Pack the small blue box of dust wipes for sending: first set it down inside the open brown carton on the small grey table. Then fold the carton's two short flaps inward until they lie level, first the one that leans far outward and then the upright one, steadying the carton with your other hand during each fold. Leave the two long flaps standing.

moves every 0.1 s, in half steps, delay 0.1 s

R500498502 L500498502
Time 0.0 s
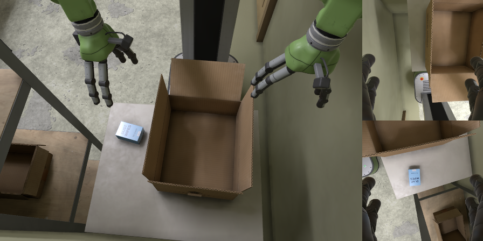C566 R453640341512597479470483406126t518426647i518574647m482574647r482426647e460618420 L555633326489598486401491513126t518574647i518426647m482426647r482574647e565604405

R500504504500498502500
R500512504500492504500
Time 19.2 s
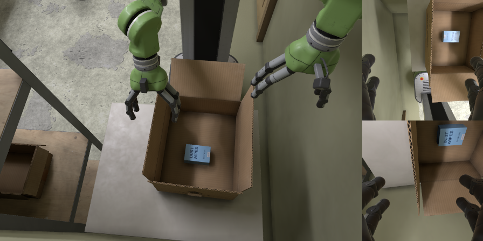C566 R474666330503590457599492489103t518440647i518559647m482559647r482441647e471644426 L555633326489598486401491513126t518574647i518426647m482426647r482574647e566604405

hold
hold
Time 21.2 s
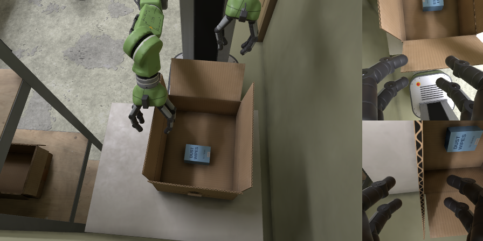C566 R473682327501590457599494488069t518456647i518541647m482539647r482461647e470650428 L532662386488592463403497524048t518538647i518473647m482473647r482527647e569651459

Rt500505500i500495500m500495500r500505500 L472558577492504500500t500487500
Rt500505500i500495500m500495500r500505500 L479568559492504500500t500498499i500507499m500507499r500493499
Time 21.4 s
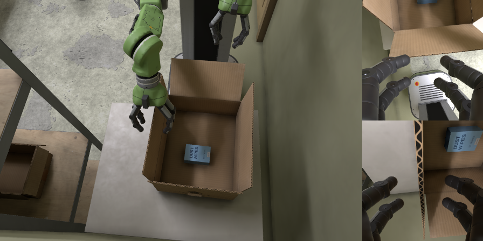C566 R473682328501590457599494488063t518459647i518538647m482537647r482463647e470650428 L529668396488591460403498525038t518529647i518475647m482475647r482525647e575656466

Rt500505500i500495500m500495500r500505500e500498500 L486578535494504500500t500495498i500511497m500511497r500489497e559520531
Rt500505500i500495500m500495500r500505500 L489582513494504502500t500498499i500501499m500501499r500499499
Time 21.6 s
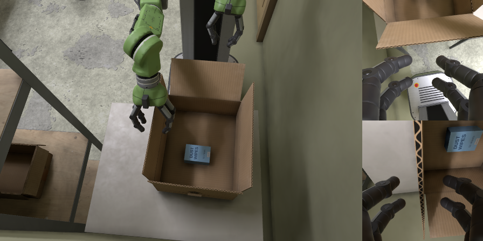C566 R473682327501590457599494488059t518461647i518536647m482534647r482466647e470650428 L527674400488590458403499526032t518526647i518478647m482478647r482522647e582660469

Rt500505500i500495500m500495500r500505500 L494574500t500496501i500496501m500496501r500504501
Rt500505500i500495500m500495500r500505500 L496560494498502500500t500499501
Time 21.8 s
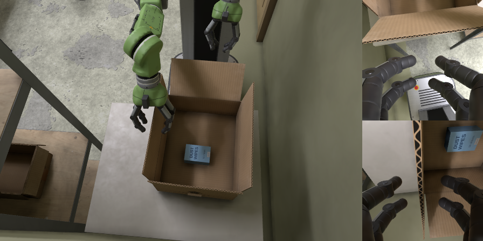C566 R473682327501590457599494488051t518465647i518532647m482531647r482469647e470650428 L526685401487589456404500528026t518524646i518482645m482482645r482518645e587661472

Rt500505500i500495500m500495500r500505500 L498540492498502500500
Rt500505500i500495500m500495500r500505500 L498524494
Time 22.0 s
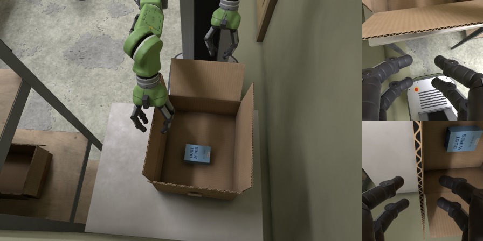C566 R473682327501590457599494488047t518467647i518530647m482529647r482471647e470650428 L526690400487589456404500528029t518523647i518478647m482478647r482522647e588663474

Rt500505500i500495500m500495500r500505500 L500510498
Rt500505500i500495500m500495500r500505500 L500502500
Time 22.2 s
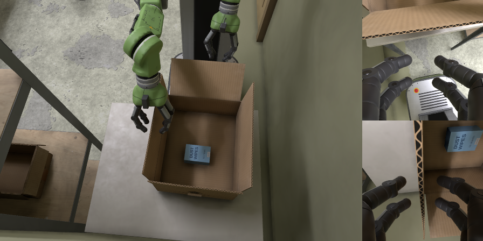C566 R473682327501590457599494488040t518471647i518527647m482525647r482475647e470650428 L525693399487588455404500528030t518523647i518477647m482477647r482523647e589664474

Rt500505500i500495500m500495500r500505500
Rt500505500i500495500m500495500r500505500
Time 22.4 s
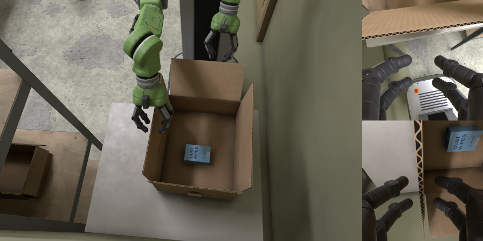C566 R473682327501590457599494488034t518474647i518524647m482522647r482478647e470650428 L525693399487588455404500528030t518523647i518477647m482477647r482523647e589664475

Rt500505500i500495500m500495500r500505500
Rt500505500i500495500m500495500r500505500
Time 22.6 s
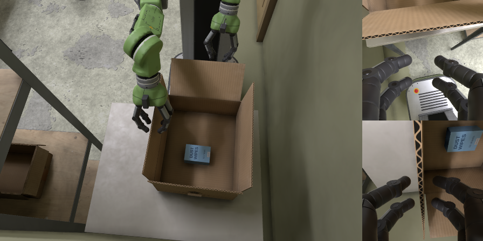C566 R473682327501590457599494488028t518477647i518521647m482520647r482481647e470650428 L525693399487588455404500528030t518523647i518477647m482477647r482523647e589664475

Rt500505500i500495500m500495500r500505500
Rt500505500i500495500m500495500r500505500
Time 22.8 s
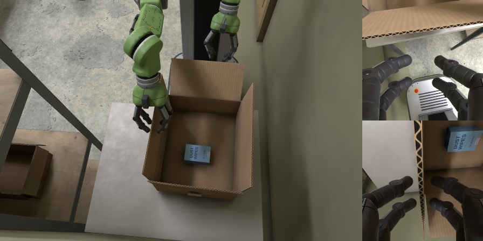C566 R473682327501590457599494488023t518480647i518519647m482517647r482483647e470650428 L525693399487588455404500528030t518523647i518477647m482477647r482523647e589664475

Rt500505500i500495500m500495500r500505500
Rt500505500i500495500m500495500r500505500
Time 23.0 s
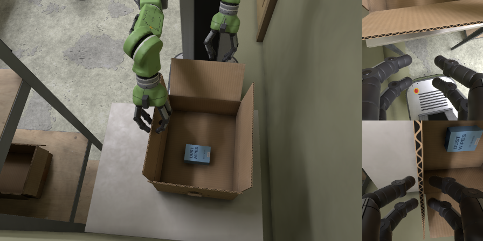C566 R473682327501590457599494488016t518484647i518515647m482514647r482486647e470650428 L525693399487588455404500528030t518523647i518477647m482477647r482523647e589664475

Rt500505500i500494500m500495500r500505500
R502498502t500505500i500494500m500495500r500505500 L500498504
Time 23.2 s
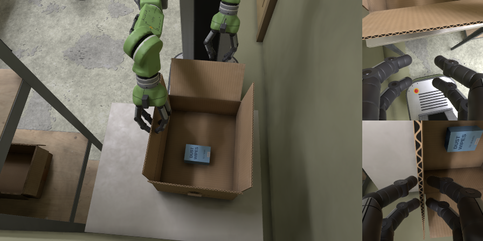C566 R473682327501590457599494488010t518487647i518512647m482511647r482489647e470650428 L525693399487588455404500528030t518523647i518477647m482477647r482523647e589664475

Rt500505500i500494500m500494500r500505500
Rt500505500i500494500r500505500
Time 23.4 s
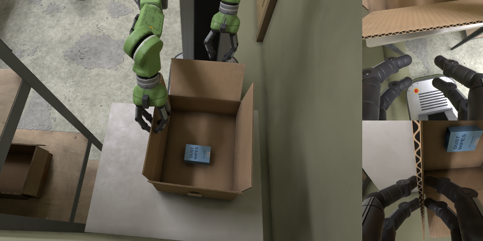C566 R473682327501590457599494488003t518490647i518509647m482509647r482491647e470650428 L525693400487588455404500528030t518523647i518477647m482477647r482523647e589664475

R500500502t500505500i500499500m500499500r500501500
Rt500504498i500493497m500493497r500508497
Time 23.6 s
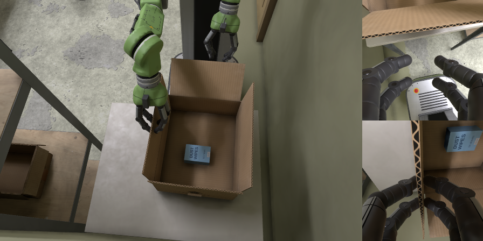C566 R473682327501590457599494488000t518491647i518508648m482508648r482492648e470650428 L525693400487588455404500528030t518523647i518477647m482477647r482523647e589664475

Rt500508496i500487493m500486493r500514493 L500500494
Rt500511494i500481490m500481490r500519490 L499498482
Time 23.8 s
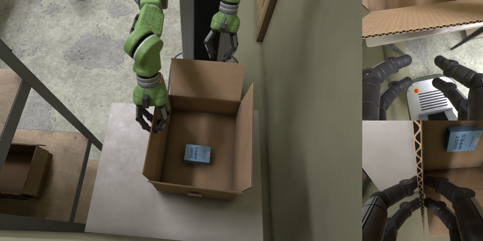C566 R473682328501590457599494488000t518492647i518508648m482508648r482492648e470650428 L525693400487588455404500528030t518523647i518477647m482477647r482523647e589664475

Rr500518491 L496492468
Ri500483491r500517491 L494482454500498500500
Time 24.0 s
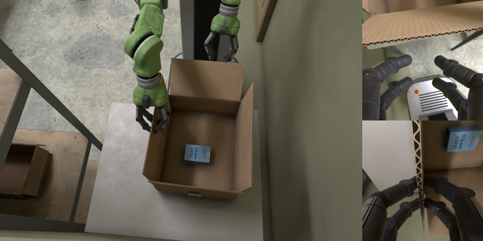C566 R473682327501590457599494488000t518493646i518507647m482507647r482493647e470650428 L525693397487588455404500528030t518523647i518477647m482477647r482523647e587664474

Rt500510495 L493472444
L493466442498498500500
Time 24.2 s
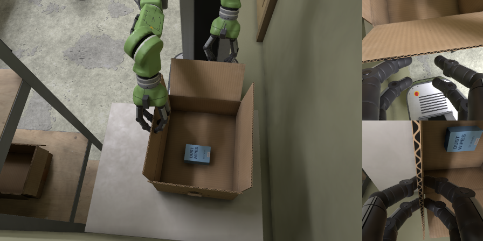C566 R473682327501590457599494488000t518493646i518507647m482507647r482493647e470650428 L525691392487588455404500528030t518523647i518477647m482477647r482523647e582665472

L491466439
L491472435500498500500
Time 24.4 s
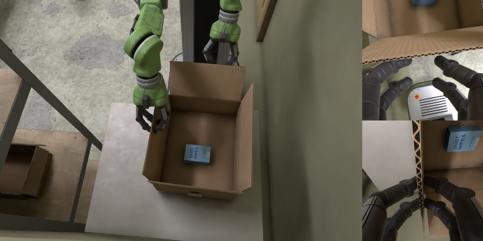C566 R473682327501590457599494488000t518493646i518507647m482507647r482493647e470650428 L524687384487588455404500527030t518523647i518477647m482477647r482523647e577665467

L491480433500496500500
L491488431
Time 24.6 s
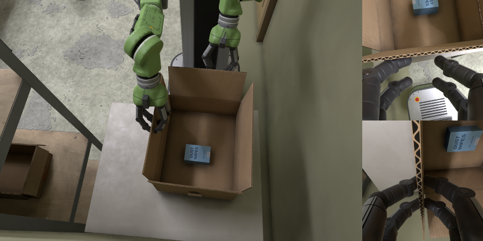C566 R473682327501590457599494488000t518493646i518507647m482507647r482493647e470650428 L523684376488588455403500526030t518523647i518477647m482477647r482523647e571665461

L489494431500498500500
L489500431500498500500
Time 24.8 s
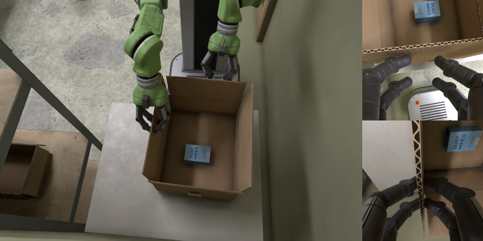C566 R473682327501590457599494488000t518493646i518507647m482507647r482493647e470650428 L522683368488589455403500525030t518523647i518477647m482477647r482523647e567665455

L491510431500498498500
L493520434502498498500
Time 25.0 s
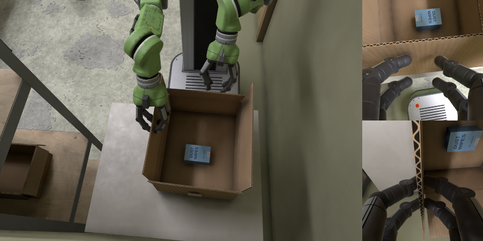C566 R473682327501590457599494488000t518493646i518507647m482507647r482493647e470650428 L521683362489589456403500525030t518523647i518477647m482477647r482523647e563664449

L493528440502498500500
L493538446502498500500
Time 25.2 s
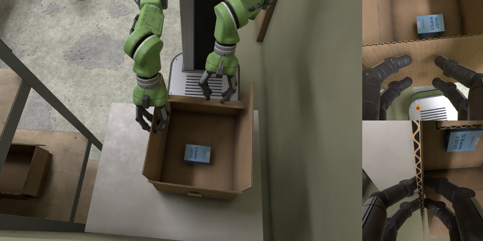C566 R473682327501590457599494488000t518493646i518507647m482507647r482493647e470650428 L520686353490590457403501524030t518523647i518477647m482477647r482523647e560664442

L493546450
L494550456502500500500
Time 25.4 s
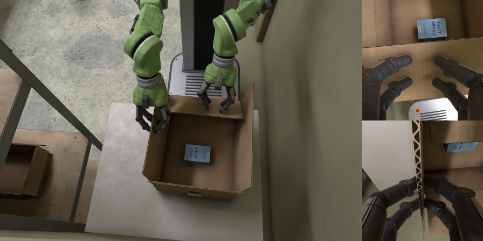C566 R473682327501590457599494488000t518493646i518507647m482507647r482493647e470650428 L519691347491590458403500523030t518523647i518477647m482477647r482523647e558664438

L496548466
L497538480
